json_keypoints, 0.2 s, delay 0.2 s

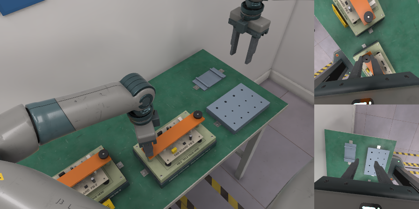R 562 -335 202, 0 0 -100, -100 -7 0, 60. L 468 148 146, 0 0 -100, 94 -34 0, 30. Base. Camera 106 295 819, 56 -31 -77, -56 -83 -7
{"right": {"points": [562.0, -335.4, 321.9, 601.7, -332.3, 201.8, 521.9, -338.0, 201.9]}, "left": {"points": [468.1, 148.0, 266.4, 492.0, 139.4, 146.5, 444.8, 156.4, 146.3]}, "base": [0.0, 0.0, 0.000]}

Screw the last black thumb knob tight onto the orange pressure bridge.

{"right": {"points": [561.5, -335.8, 322.0, 601.3, -332.7, 201.9, 521.5, -338.3, 202.0]}, "left": {"points": [469.3, 148.5, 263.3, 489.5, 141.2, 143.4, 450.0, 155.6, 143.2]}, "base": [-0.1, -0.1, 0.000]}
